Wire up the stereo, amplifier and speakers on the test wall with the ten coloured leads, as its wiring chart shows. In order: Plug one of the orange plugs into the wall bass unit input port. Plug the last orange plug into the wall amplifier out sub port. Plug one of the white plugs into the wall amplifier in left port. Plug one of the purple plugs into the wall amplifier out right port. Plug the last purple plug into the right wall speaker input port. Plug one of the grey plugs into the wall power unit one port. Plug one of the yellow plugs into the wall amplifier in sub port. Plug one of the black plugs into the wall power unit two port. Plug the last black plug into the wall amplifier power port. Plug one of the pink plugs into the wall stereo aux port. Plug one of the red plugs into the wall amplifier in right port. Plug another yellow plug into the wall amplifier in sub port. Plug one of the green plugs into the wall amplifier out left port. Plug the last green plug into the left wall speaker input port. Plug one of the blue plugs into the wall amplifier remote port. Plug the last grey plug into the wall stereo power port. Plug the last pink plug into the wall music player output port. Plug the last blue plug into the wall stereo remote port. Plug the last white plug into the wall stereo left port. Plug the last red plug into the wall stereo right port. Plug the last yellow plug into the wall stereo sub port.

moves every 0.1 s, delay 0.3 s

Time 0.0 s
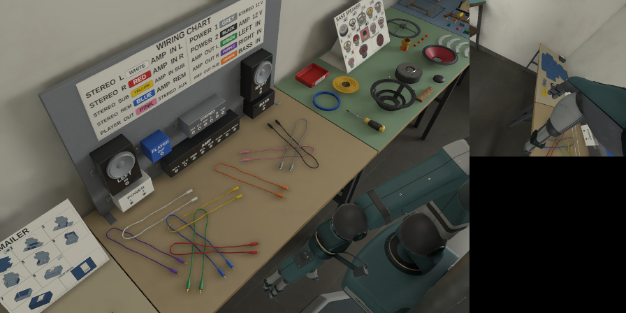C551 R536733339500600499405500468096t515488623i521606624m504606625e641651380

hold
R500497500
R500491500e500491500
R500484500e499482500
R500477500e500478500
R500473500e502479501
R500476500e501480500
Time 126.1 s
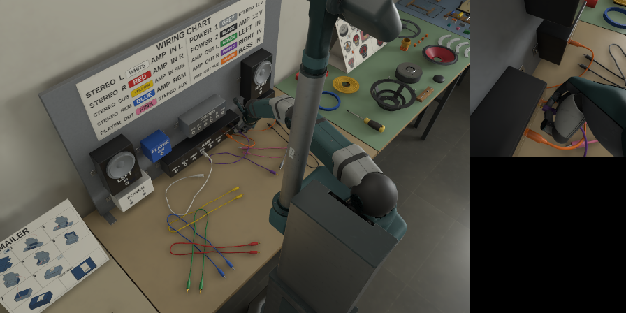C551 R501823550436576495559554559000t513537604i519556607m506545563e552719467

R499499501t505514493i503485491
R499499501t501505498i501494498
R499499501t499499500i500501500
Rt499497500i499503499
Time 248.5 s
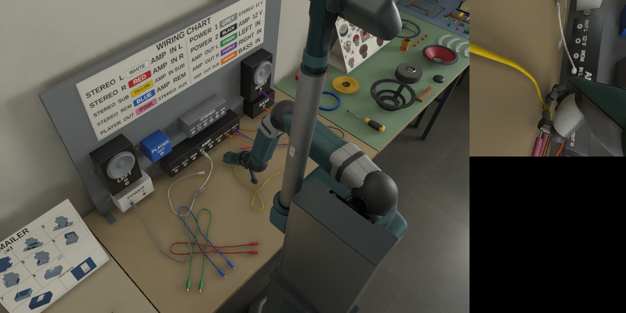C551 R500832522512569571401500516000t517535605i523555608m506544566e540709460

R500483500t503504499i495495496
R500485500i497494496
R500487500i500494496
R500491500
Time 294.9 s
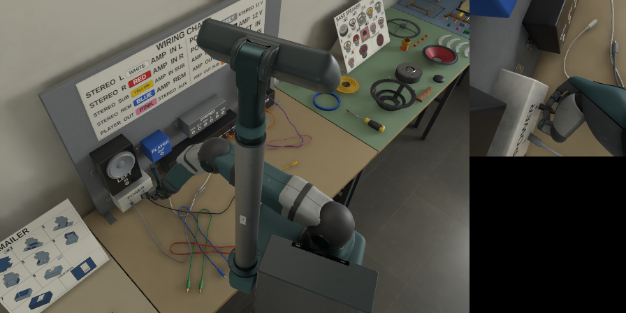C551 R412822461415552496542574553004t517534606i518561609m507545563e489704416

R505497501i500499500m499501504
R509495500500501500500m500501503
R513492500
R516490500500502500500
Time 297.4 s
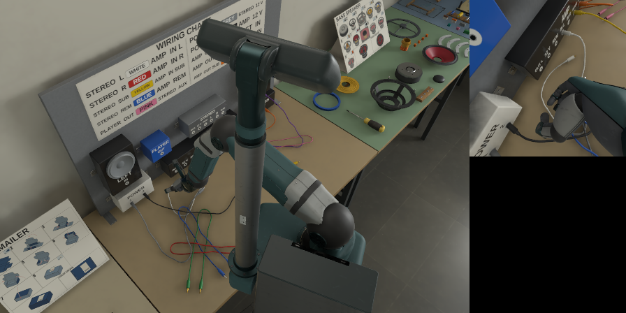C551 R439816466420560493539560569010t517529607i517565608m507543574e498688423

R557496515514486488500
R557496515513487487500
R557496515512487486500
R557497514512487485500
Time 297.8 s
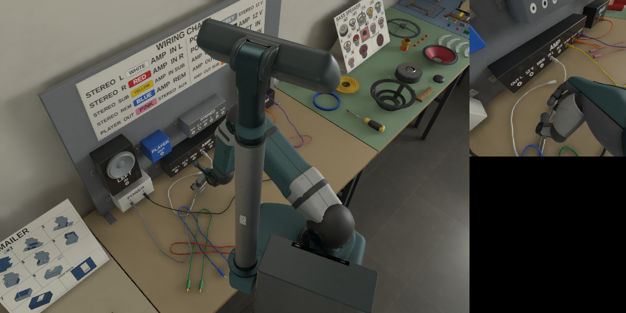C551 R464815472432573491529538588010t517529607i517565608m507543574e509683431

R556497514512488484500
R557497514511488484500
R556497514510488483500
R556496514510488482500
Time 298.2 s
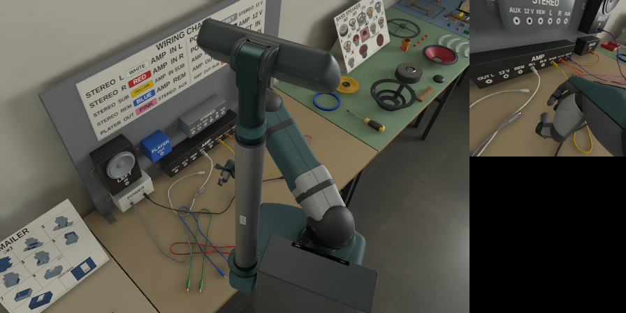C551 R489813479451587495516515598010t517529607i517565608m507543574e522679437

R557497514509489481500
R556498514508489481500
R554497514508489481500
R552497513506490481500
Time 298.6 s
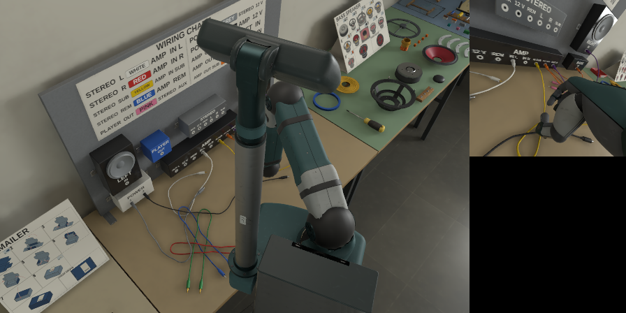C551 R514812485475597503499497600010t517529607i517565608m507543574e535676442

R548499512505491482500
R542504510504493485500
R536509508503495488500
R527516506501498493500
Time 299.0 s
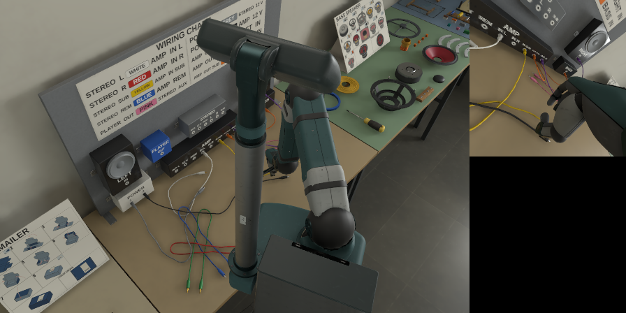C551 R538811491502599512481489598010t517529607i517565608m507543574e548675444

R519522505501501497500
R513522503500502499500
R509518502500502500500
R506512501
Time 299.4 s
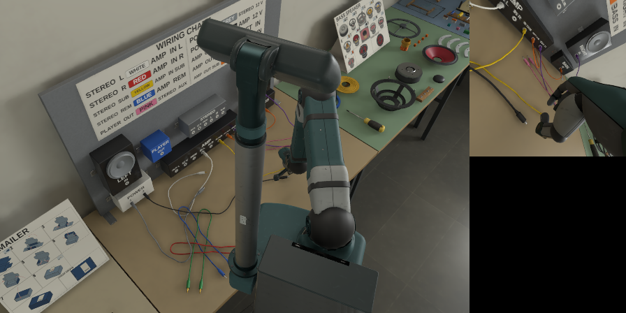C551 R554815495518597517472489595010t517529607i517565608m507543574e556679447

R504508500500501500500
R503504500
R502502500
hold
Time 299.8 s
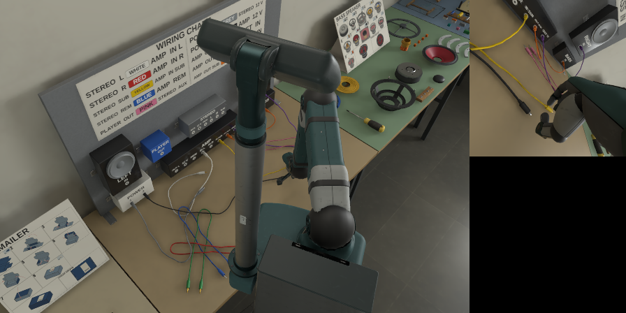C551 R558823496519597516474489596010t517529607i517565608m507543574e559687450

R500500500
hold
R499500500
hold
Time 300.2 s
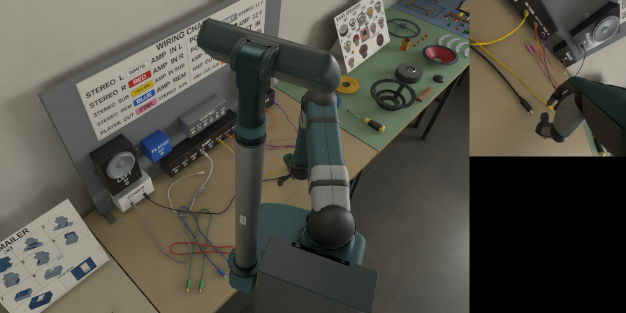C551 R559824496520597516474489596010t517529607i517565608m507543574e559688451

hold
R494505499500500501500
R488510497500500502500
R485512496500499502500
R485513497501499502500
R490514498
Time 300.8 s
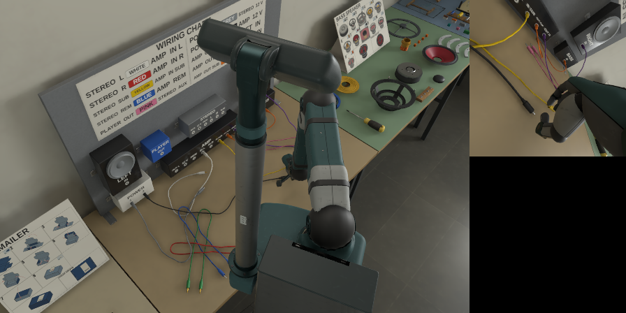C551 R557826496518597516474489596010t517529607i517565608m507543574e559689451

R495513499500500501500
R498512499
R499508500
R500504500
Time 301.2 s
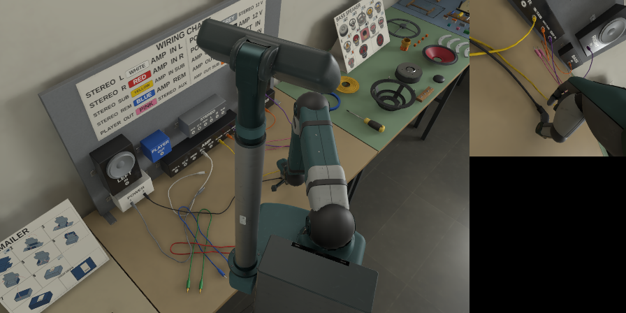C551 R552832494516597517474488596010t517529607i517565608m507543574e555695452

hold
R499502500t501499501
Rt501504501i501495500
hold
Ri501495500
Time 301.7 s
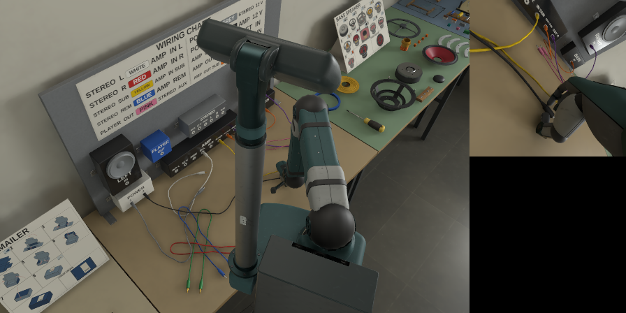C551 R551834494515597517474488596010t517530606i517565608m507543574e555698453

Ri501495500
Ri500495500
Rt500497501i500495500
Rt501499500i500499499m500500499
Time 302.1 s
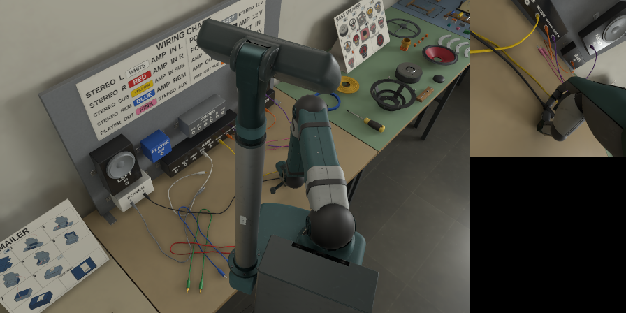C551 R551835494515597517474488596003t517533606i518560608m507543574e555698453

Rm500500498
R501501500500498498500t500502500i500498499m500500497
R501501500501494494500m500500497
R501501500501491492500
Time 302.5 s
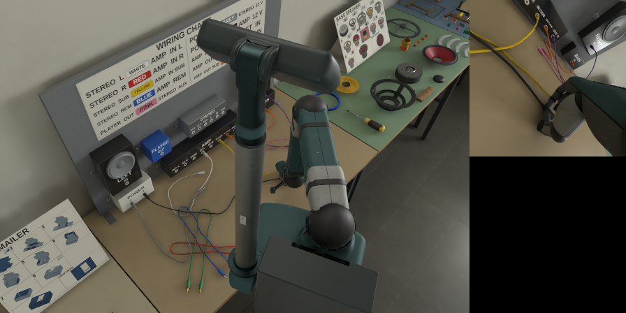C551 R551835494515597517474488596002t517533605i519557608m507543574e555698453

R500501500501490491500m500500498
R500501500502490491500
R500501500503490491500
R500501500503491491500
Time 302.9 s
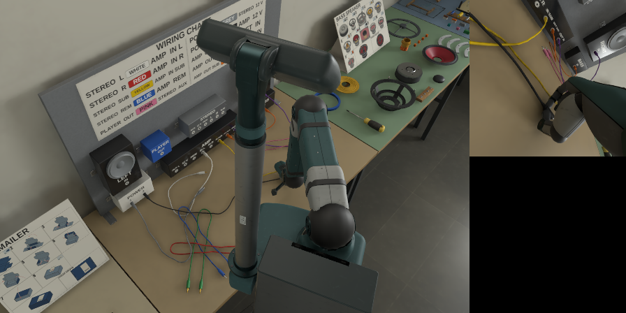C551 R551834495522596519464490593001t517534606i518557608m507544570e554698453

R500501500503491491500
R501501500503491491500
R501502499503492491500
R500502499503492492500
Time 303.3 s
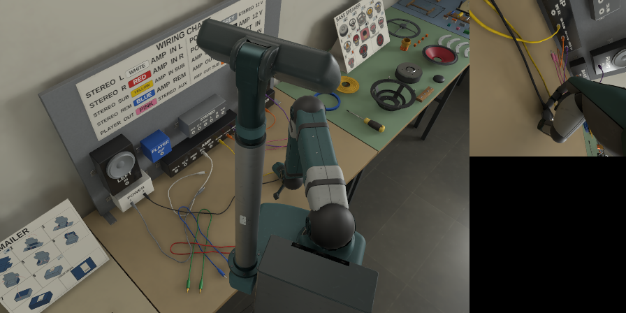C551 R551834495531591527450492586001t517534606i518557608m507544569e553699453

R500502499504492492500
R500502499504492492500
R500502499504492492500
R500502499505492492500
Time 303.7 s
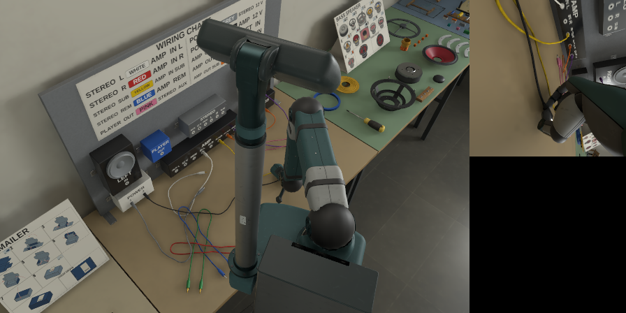C551 R552834495538585536439495579001t517534606i518557608m507544569e552700453

R500502499505493492500
R500502499505493492500
R501502499505494492500
R501502499504495494500
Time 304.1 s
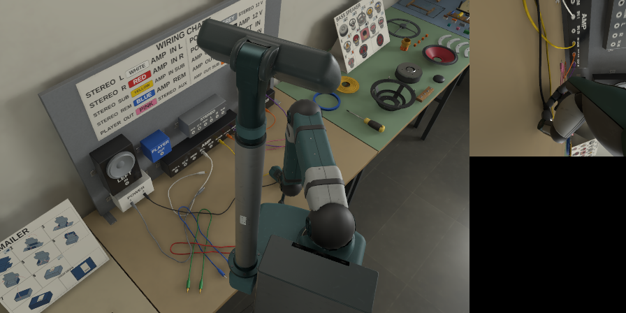C551 R552834496544577546430497571001t517534606i518557608m507544569e551703453

hold
R501501500
hold
hold
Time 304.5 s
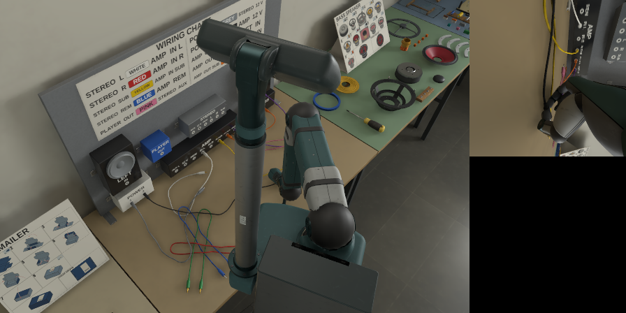C551 R552833496547569555424500565001t517534606i518557608m507544569e551706453

hold
Rt500504498i501496498
R501499500t501507496i502492496m500500499
R501496500t501511494i502489494m500500497
R501493500
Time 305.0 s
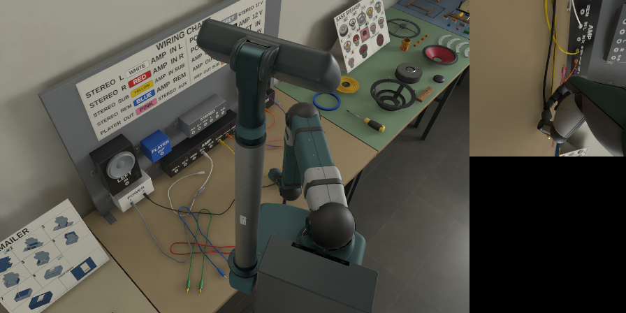C551 R552833496547569555424500565001t517534606i518557608m507544569e550706453

R501490500t501508496i501492496m500500497
R501487500t501505498i501495498m500500497
R501484500500500500500
R501483500m500501498
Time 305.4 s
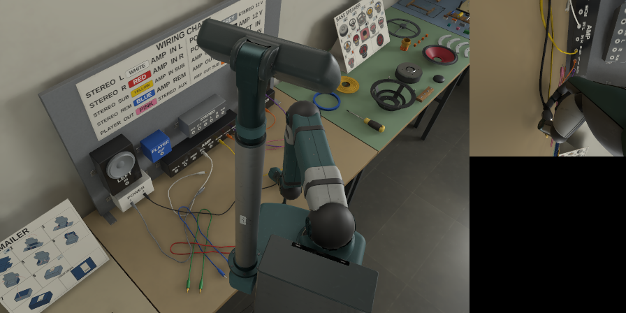C551 R552831496547569555424500565001t517534606i518556608m507544567e551704453

R500484500
R500488500
R500492500
R500495500
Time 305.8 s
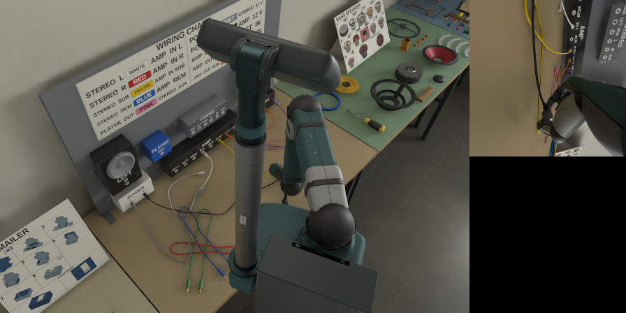C551 R552824496547569555424500565001t517534606i519556608m507544564e551698452

hold
hold
R501500500
hold
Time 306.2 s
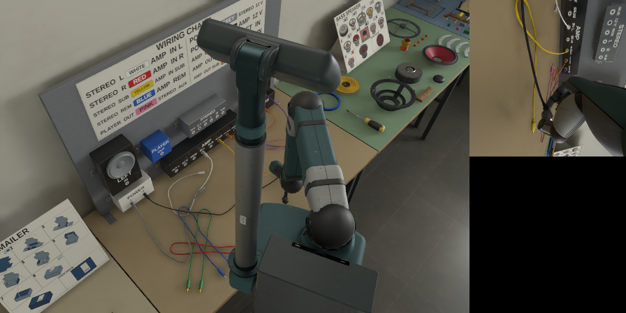C551 R552821496547569555424500565001t517534606i519556608m507545563e551694452

hold
R490499498498496497500
R479497496496491494500
R470496493495487492500
R465496492495484490500
R459495491494481488500
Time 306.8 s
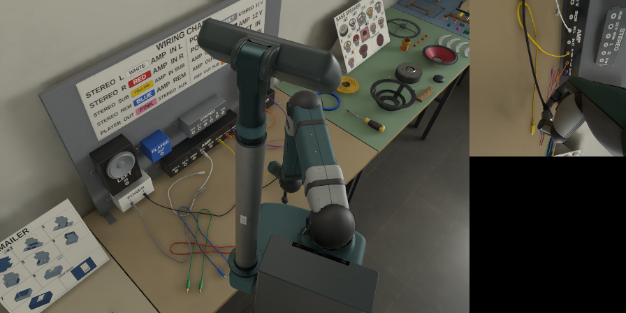C551 R549821495546569555421504562001t517534606i519556608m507545563e550693451

R453494489494479487500t500507496i501494497
R449493488494478487500t500508496i501493497
R448494488493477486500t501509495i502491496
R447493488494476486500t501510495i502490495
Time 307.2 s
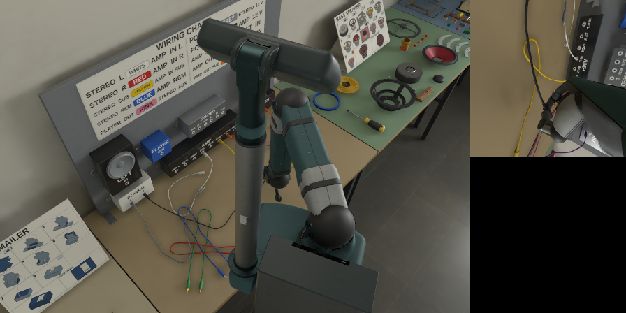C551 R533819492543566561410522539001t517534606i519556608m507545563e539687448

R447493487495476487500t502511494i502489494
R447493487495475487500
R446493487495475487500i502489493m500500499
R446493487495475487500
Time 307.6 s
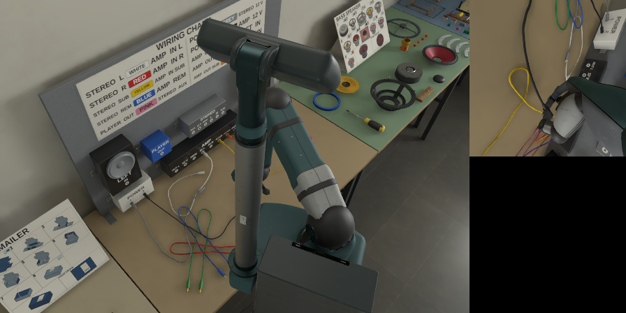C551 R510816487533564569410543503001t516535606i519556609m507545563e526681441

R447494488496476487500
R448497492497477489500
R451502498497481491500
R458510509498489494500
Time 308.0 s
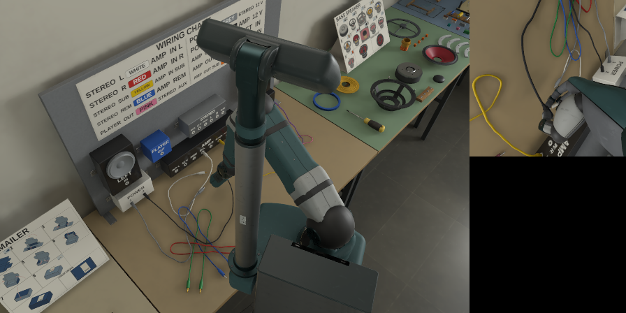C551 R487813483518564575426559468000t516535606i519556609m507545563e515677432

R468517519499495498500
R475518522
R478515520
R481510516
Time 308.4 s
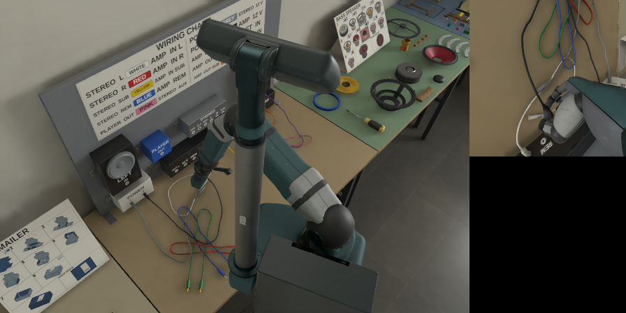C551 R467816485508565576444566450000t516535606i519556609m507545562e506683428

R484506513
R489503509t503509495i501491494
R494502506t502506497i500494496
R496501504t502505498i500495497m500501500
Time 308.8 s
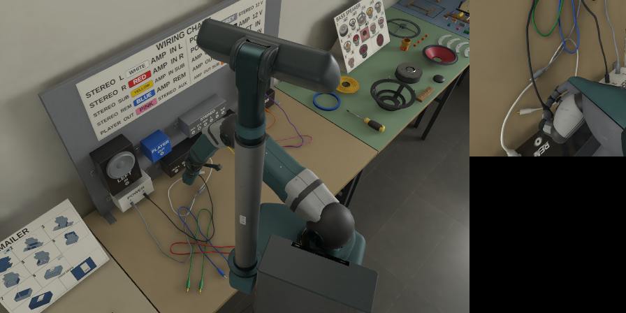C551 R458821493508565576444566450000t516535606i519556609m507545562e503695431

R498500502
hold
R500500500
hold
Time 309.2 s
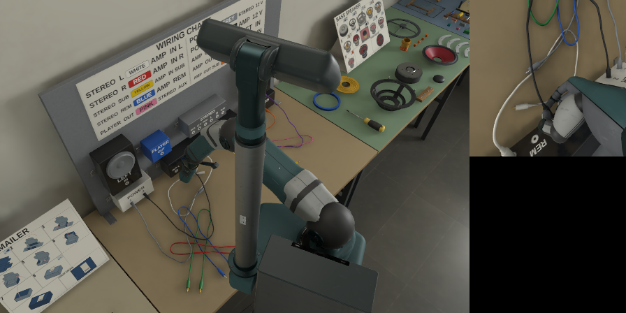C551 R456822496508565576444566450001t517535606i518556609m507545562e502699431

hold
R499499501497501498500
R499499501494502495500
R498500502493502495500
R498500502494502496500
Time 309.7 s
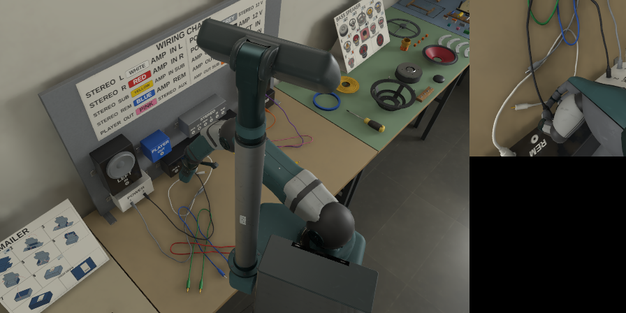C551 R456822496508565576444566450001t517535606i518556609m507546562e502700431

R498500503496501497500
R496499504
R496500504
R497500503
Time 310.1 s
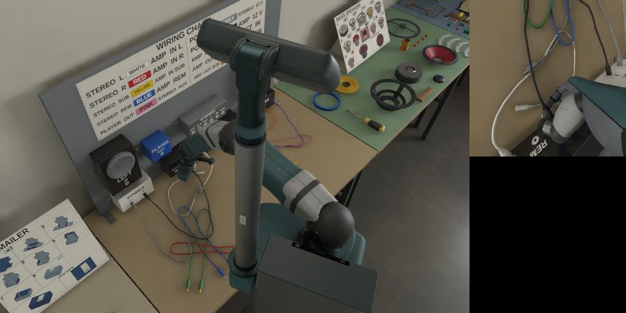C551 R455823496515571569447565445001t517535606i518556609m507546562e502703431

R498500503
R498500502
R499500501
hold
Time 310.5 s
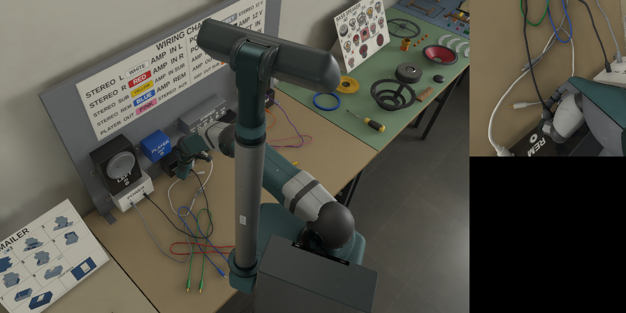C551 R454823498515571568447564445001t517535606i518556609m507546562e502706432

R499500500
hold
hold
hold
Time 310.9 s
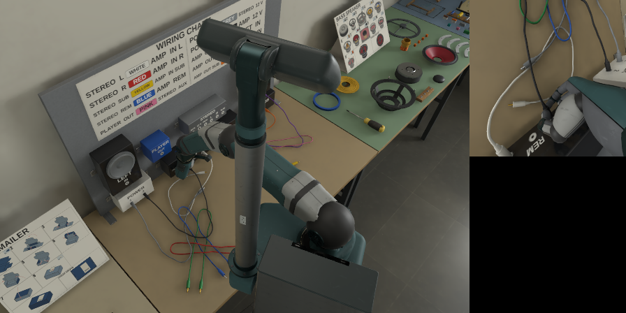C551 R453823499515571568447564445001t518535606i518556608m507546562e502707432

R500499501t500508496i501492496m500499501
R500498502t500510495i502491495
R498497503t500511494i502489494
R497497504t501513493i502487493
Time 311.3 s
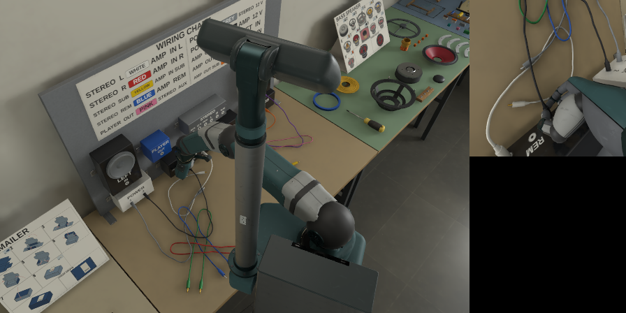C551 R453823499515571568447564445001t518534606i518556608m507546562e502707432

R496498505t502515492i503486491m500501499
R496499506t502517490i503484489
R496501506t502519489i501483488
R495500506t502520487i503481486
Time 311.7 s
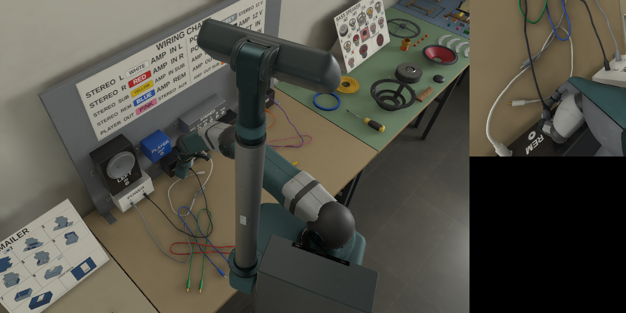C551 R453822499515571568447564445001t517535606i519556609m507545563e502708432

R494499505
R493498504
R493497505
R495497504
